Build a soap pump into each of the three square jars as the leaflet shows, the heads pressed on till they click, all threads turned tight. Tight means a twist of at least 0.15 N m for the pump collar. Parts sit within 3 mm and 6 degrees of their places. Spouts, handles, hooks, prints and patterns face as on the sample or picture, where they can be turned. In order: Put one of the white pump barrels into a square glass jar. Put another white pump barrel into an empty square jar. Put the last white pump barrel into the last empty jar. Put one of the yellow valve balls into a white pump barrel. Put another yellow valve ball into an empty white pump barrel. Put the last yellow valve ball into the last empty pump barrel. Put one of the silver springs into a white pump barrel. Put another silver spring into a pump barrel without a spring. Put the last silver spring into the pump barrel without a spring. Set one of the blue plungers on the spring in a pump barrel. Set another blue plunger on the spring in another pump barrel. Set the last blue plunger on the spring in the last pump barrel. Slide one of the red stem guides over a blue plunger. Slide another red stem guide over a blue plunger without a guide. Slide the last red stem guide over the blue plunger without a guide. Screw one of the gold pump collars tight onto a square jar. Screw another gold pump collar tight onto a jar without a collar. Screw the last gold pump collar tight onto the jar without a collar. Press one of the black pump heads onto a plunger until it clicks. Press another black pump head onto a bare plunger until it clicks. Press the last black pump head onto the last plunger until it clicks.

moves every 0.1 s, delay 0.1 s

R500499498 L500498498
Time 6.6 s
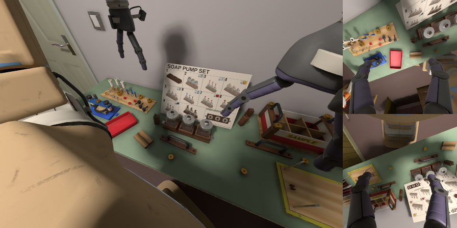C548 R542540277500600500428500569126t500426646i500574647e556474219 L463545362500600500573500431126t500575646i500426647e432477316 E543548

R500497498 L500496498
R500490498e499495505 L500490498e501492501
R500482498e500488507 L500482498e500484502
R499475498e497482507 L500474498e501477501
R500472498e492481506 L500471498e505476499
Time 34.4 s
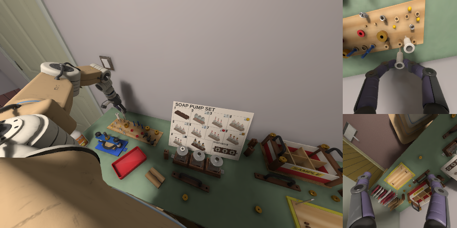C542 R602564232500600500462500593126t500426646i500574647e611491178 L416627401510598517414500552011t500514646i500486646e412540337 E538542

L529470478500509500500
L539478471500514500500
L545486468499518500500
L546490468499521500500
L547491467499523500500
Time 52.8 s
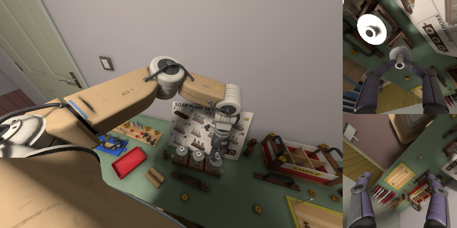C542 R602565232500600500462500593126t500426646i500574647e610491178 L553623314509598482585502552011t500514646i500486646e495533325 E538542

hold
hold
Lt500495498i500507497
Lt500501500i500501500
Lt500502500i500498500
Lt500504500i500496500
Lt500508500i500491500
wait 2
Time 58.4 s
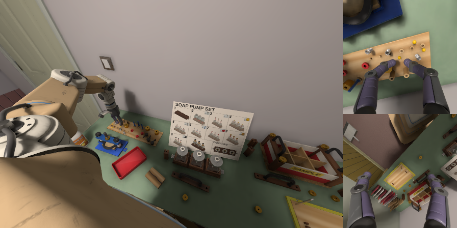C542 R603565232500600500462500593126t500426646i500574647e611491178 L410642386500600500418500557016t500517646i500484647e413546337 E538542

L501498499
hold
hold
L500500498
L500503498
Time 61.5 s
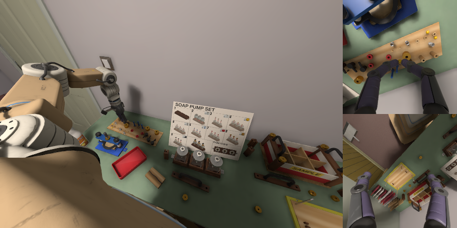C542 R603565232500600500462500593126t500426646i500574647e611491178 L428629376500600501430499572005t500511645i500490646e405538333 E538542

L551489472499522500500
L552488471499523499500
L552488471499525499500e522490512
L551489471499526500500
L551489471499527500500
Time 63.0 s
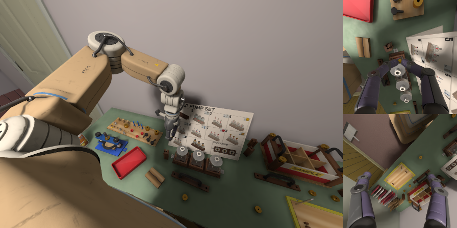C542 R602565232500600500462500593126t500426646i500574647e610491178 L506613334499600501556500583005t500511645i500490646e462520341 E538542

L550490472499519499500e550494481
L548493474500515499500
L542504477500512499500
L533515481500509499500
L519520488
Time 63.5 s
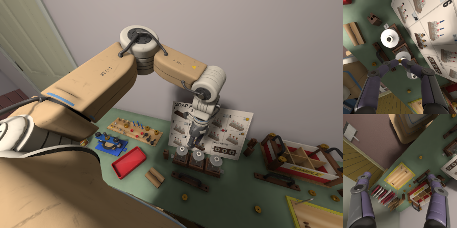C542 R602565232500600500462500593126t500426646i500574647e610491178 L529611322499600500576501564005t500511645i500490646e482519333 E538542

L507517495
L500508499500500499500
L498502500
hold
hold
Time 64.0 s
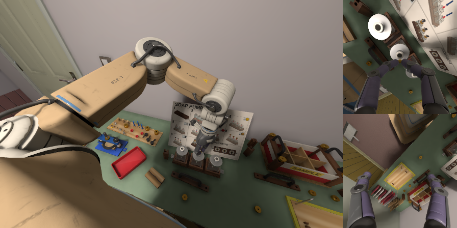C542 R602565232500600500462500593126t500426646i500574647e610491178 L535618319500600500579500561005t500511645i500490646e488524330 E538542

hold
hold
L498499501
L497499501
hold
hold
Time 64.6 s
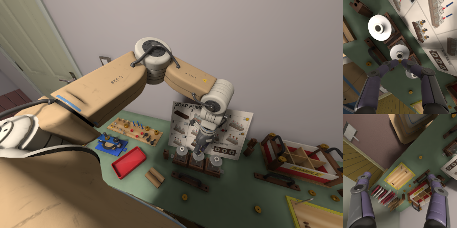C542 R602565232500600500462500593126t500426646i500574647e610491178 L534618319500600500579500561005t500511645i500490646e487524331 E538542

hold
L498502501
L497505502
L497506501
L497506500
L498505500
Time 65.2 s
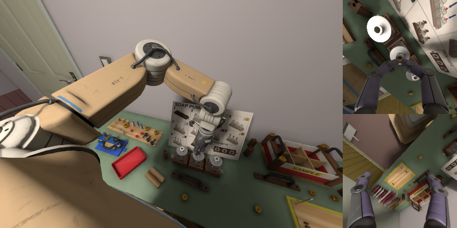C542 R602565232500600500462500593126t500426646i500574647e610491178 L534621320500600500579500561005t500511645i500490646e487525331 E538542

L499504500
hold
Lt500498500i500505498
hold
hold
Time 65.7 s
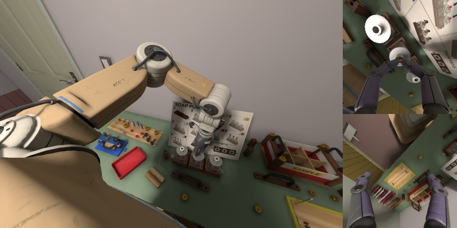C542 R602565232500600500462500593126t500426646i500574647e610491178 L534622320500600500579500561005t500512646i500490646e487527331 E538542

Li500503498
Lt500499500i500501500
Lt500501499i500498500
Lt500503499i500496500
Lt500504500i500496500
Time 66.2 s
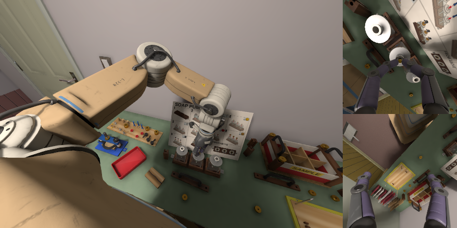C542 R602565232500600500462500593126t500426646i500574647e610491178 L534622320500600500579500561007t500513646i500489646e487527331 E538542

Li500496500
hold
L498493500t500501500i500498500
L497486500t500501500
L491474503500499500500
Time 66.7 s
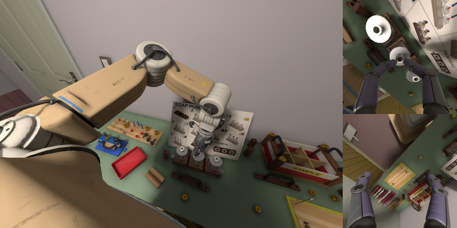C542 R602565232500600500462500593126t500426646i500574647e610491178 L534621320500600500579500561015t500516646i500485646e487526331 E538542

L482468507500497500500
L468475513500493500500
L456490519500489500500
L450501522500485500500e455499519
L449508523500482501500
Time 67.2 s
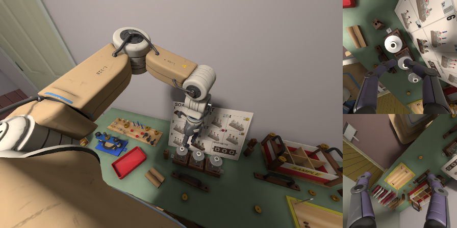C542 R602565232500600500462500593126t500426646i500574647e610491178 L519611327501600500571499571016t500517646i500484646e474519337 E538542

L450511522500480501500
L450511522500478501500
L449511522500477500500
L449510522500475500500
L449510522500474501500e453509500
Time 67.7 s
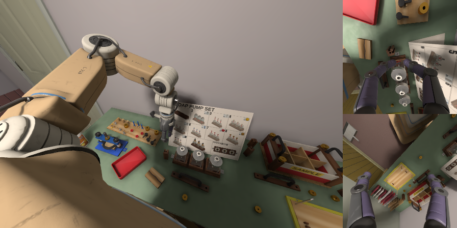C542 R602565232500600500462500593126t500426646i500574647e611491178 L491617339500600500535500594016t500517646i500484646e443525344 E538542

L450510522500473501500e453509497
L450511522500472500500e456510493
L451511522500472500500
L451510522500472501500
L449510522501471501500
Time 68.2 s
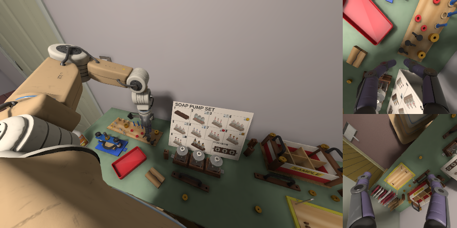C542 R602565232500600500462500593126t500426646i500574647e611491178 L468623350500600499490501600016t500517646i500484646e424529342 E538542

L451510522501472500500
L450510522501472500500
L451510521500473501500
L450510521500474501500
L452510522501476501500
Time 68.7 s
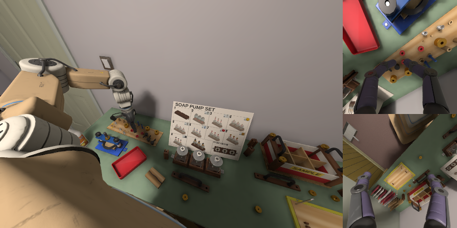C542 R603565232500600500462500593126t500426646i500574647e611491178 L442629362500600499443501582016t500517646i500484646e406536334 E538542

L450510522501476501500
L452509521501478501500
L451509522501480501500
L452509522501483500500
L452510522501485500500
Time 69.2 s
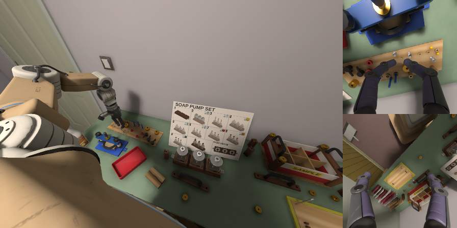C542 R603565232500600500462500593126t500426646i500574647e611491178 L417635374500600499416501553016t500517646i500484646e401539330 E538542

L456511520501488501500
L461511517501492501500
L474510512501496501500
L485508506
L495504502
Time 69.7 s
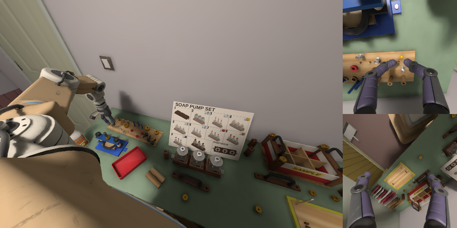C542 R603565232500600500462500593126t500426646i500574647e611491178 L397642383500600499408500539016t500517646i500484646e409545335 E538542

L498500500
hold
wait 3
L501498498
L502497497
hold
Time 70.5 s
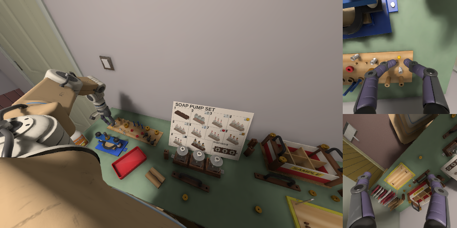C542 R603565232500600500462500593126t500426646i500574647e611491178 L397642383500600500408500539016t500517646i500484646e409545335 E538542

hold
hold
L501502498
L500506498
L500509498500499499500
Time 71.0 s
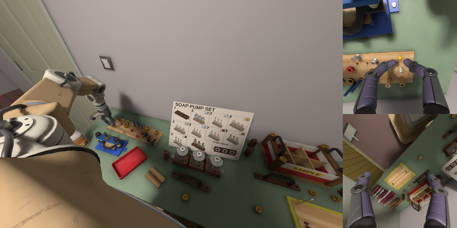C542 R603565232500600500462500593126t500426646i500574647e611491178 L397644383500600500408500539016t500517646i500484646e409546335 E538542

L500511499
L500509499
L500506498
hold
hold
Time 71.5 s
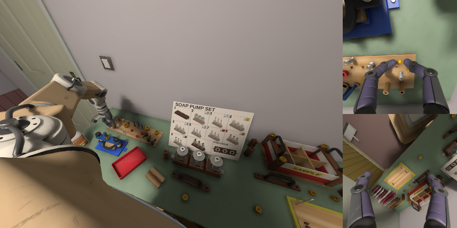C542 R603565232500600500462500593126t500426646i500574647e611491178 L397648383500600500408500538015t500516646i500484646e411549336 E538542

hold
Lt500495500i500504500
hold
hold
Lt500499500i500501500
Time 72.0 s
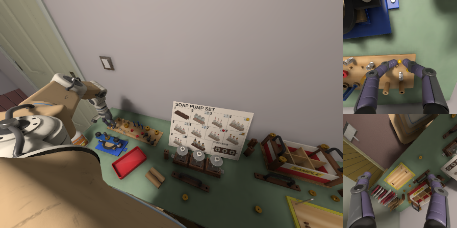C542 R603565232500600500462500593126t500426646i500574647e611491178 L397648383500600500408500538010t500514646i500487646e411549336 E538542

Lt500497499i500504499
hold
Lt500497499
Lt500497499i500503499
hold
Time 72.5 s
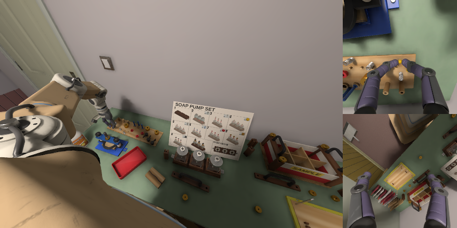C542 R603565232500600500462500593126t500426646i500574647e611491178 L397648383500600500408500538006t500512646i500490646e411549336 E538542

hold
hold
hold
L501493498
L503486497
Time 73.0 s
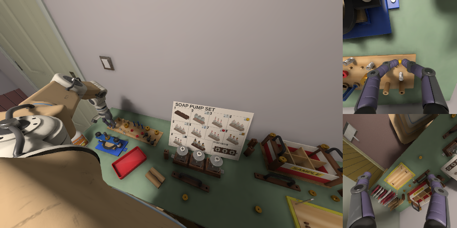C542 R603565232500600500462500593126t500426646i500574647e611491178 L397648383500600500408500538005t500512645i500490646e411549336 E538542

L512478493500502500500
L524474487500504500500
L536477482500507500500
L545482477500509500500
L548486476500512500500
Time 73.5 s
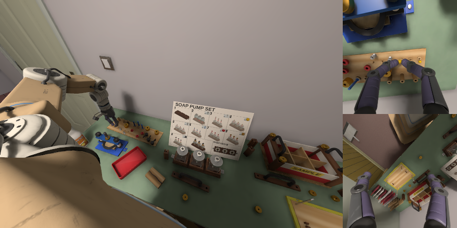C542 R603565232500600500462500593126t500426646i500574647e611491178 L408638378500600500411500545005t500511645i500490646e403542331 E538542

L549489475500514500500
L550490475499516500500
L550490475499517499500
L550489475499518499500
L549490475499518499500
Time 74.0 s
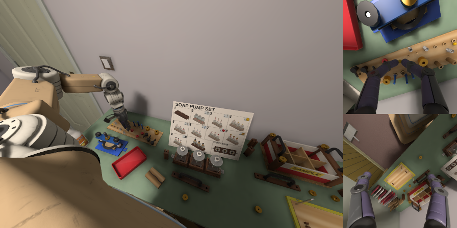C542 R603565232500600500462500593126t500426646i500574647e611491178 L436633365500600501428499570005t500511645i500490646e402540331 E538542

L550490475499519499500
L550490475499520500500
L549490475499520500500
L549490475499520499500
L549490475500519499500e537491517
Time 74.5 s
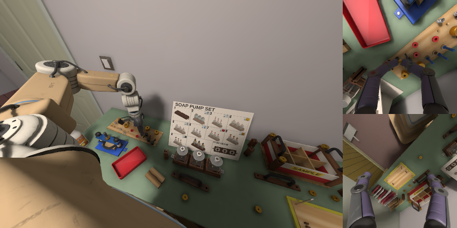C542 R602565232500600500462500593126t500426646i500574647e611491178 L459629354500600500454500589005t500511645i500490646e412538337 E538542

L548490475500519500500e544487516
L548489476500518500500e546488514
L549489476499518500500e549490511
L549490476499516499500e551491506
L549490476499515499500e553485502
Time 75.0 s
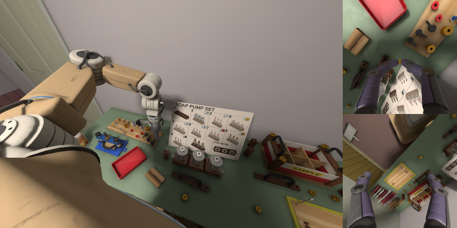C542 R602565232500600500462500593126t500426646i500574647e611491178 L484624341500600500486500599005t500511645i500490646e434533345 E538542

L547490476500513500500e552486499
L548489476500512500500e553489495
L544491477500509500500
L540491480500507499500
L527494486
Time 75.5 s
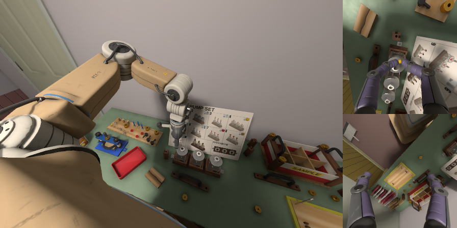C542 R602565232500600500462500593126t500426646i500574647e610491178 L510619329500600500507500600005t500511645i500490646e464527342 E538542

L517495491
L507497496
hold
hold
hold
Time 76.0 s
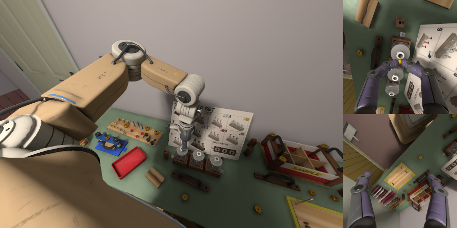C542 R602565232500600500462500593126t500426646i500574647e610491178 L515618326500600500508500600005t500511645i500490646e469527341 E538542

hold
hold
L498500501
L497500501
hold
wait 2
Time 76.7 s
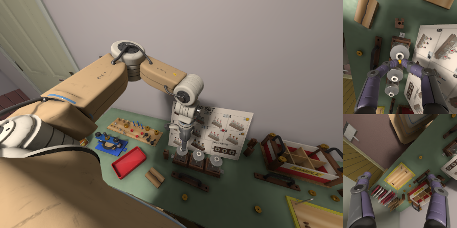C542 R602565232500600500462500593126t500426646i500574647e610491178 L515619327500600500508500600005t500511645i500490646e468527341 E538542

L498502500
L496505500
L496506500
L498506499
L499505499
L499504499
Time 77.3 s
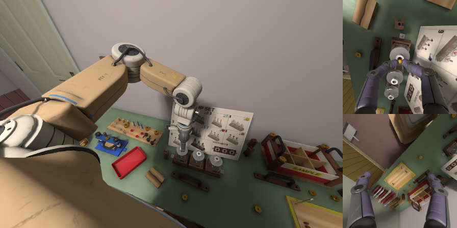C542 R602565232500600500462500593126t500426646i500574647e610491178 L514621327500600500508500600005t500511645i500490646e468529341 E538542

hold
L499500500
hold
hold
Lt500499500
Li500501500
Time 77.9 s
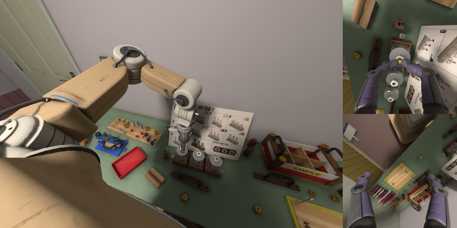C542 R602565232500600500462500593126t500426646i500574647e610491178 L514623327500600500508500600005t500511645i500490646e468530342 E538542

Lt500501500i500499500
Lt500503500i500497500
Li500497500
hold
Lt500501500i500498500
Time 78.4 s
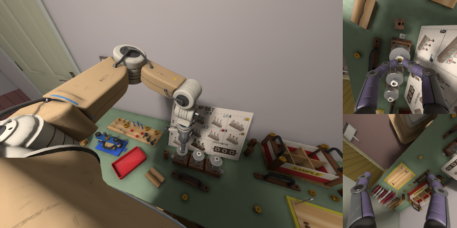C542 R602565232500600500462500593126t500426646i500574647e610491178 L514623327500600500508500600011t500514646i500487646e468530342 E538542

Lt500501500i500498500
L498498499t500502500i500497500
L497493500
L494489503500499500500
L481491509500498500500
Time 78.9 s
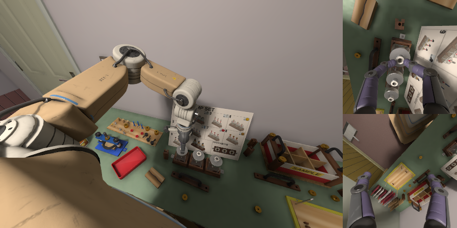C542 R602565232500600500462500593126t500426646i500574647e610491178 L514622327500600500508500600015t500516646i500484646e468529342 E538542

L466496516500496500500
L456502522501493500500e458501508
L451506525501490499500e453502505
L450507526502489499500
L450508525502488499500
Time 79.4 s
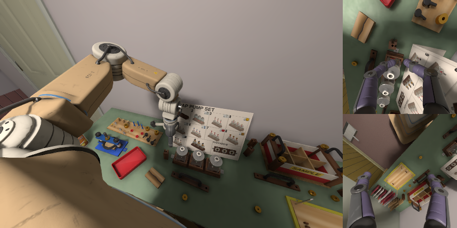C542 R602565232500600500462500593126t500426646i500574647e611491178 L497621336501600501498499600016t500517646i500484646e450528345 E538542

L450508525502486499500
L451508524502485498500
L452507524502485498500
L450507525502484498500
L451507525502483498500
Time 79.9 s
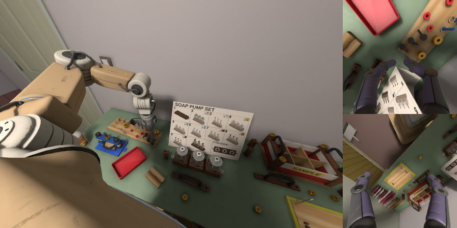C542 R602565232500600500462500593126t500426646i500574647e611491178 L472626349504600504473497596016t500517646i500484646e422533342 E538542

L451508525502482498500
L451508525503483498500
L451507525503483498500
L452506524502483497500
L451507524502483497500
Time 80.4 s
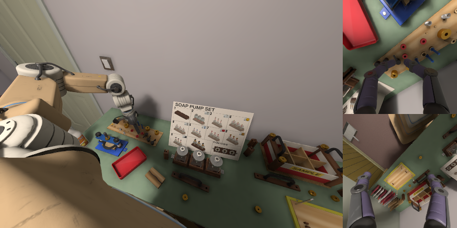C542 R603565232500600500462500593126t500426646i500574647e611491178 L444631364506599509443496582016t500517646i500484646e399539329 E538542

L452507525502484497500
L453507525502485498500
L451507525502486498500
L451507524502487498500
L453507524501489497500
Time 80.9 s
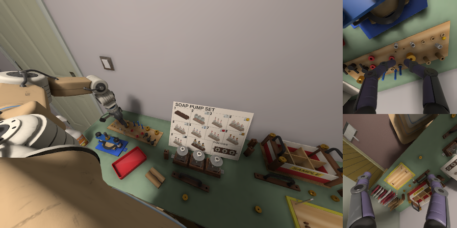C542 R603565232500600500462500593126t500426646i500574647e611491178 L419636378509599513422498563017t500517646i500484646e394541324 E538542

L453507524501490498500
L455508523501492499500
L461509520501494499500
L473508514
L485507507
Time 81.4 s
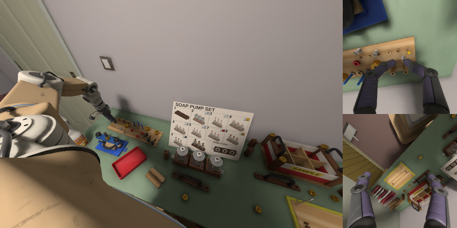C542 R603565232500600500462500593126t500426646i500574647e611491178 L399640389511598515415502552017t500517646i500483646e401544330 E538542

L494503502
L498500500501499501500
hold
hold
hold
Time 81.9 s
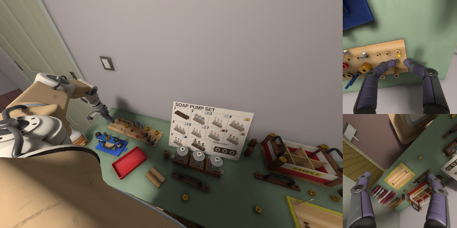C542 R603565232500600500462500593126t500426646i500574647e611491178 L394643391510598516414501551017t500517646i500484646e404547332 E538542

hold
L501497498
L502497497
hold
hold
hold
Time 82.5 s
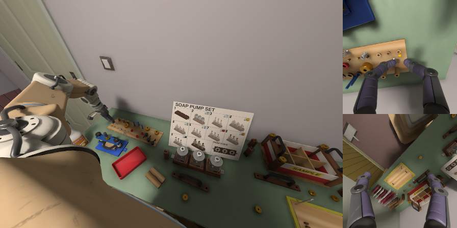C542 R603565232500600500462500593126t500426646i500574647e611491178 L395642391510598516414500551017t500517646i500484646e403546331 E538542

L500501498501495500500
L500505497501490500500
L499509498501490500500
L499511498500494500500
L500509499500497500500
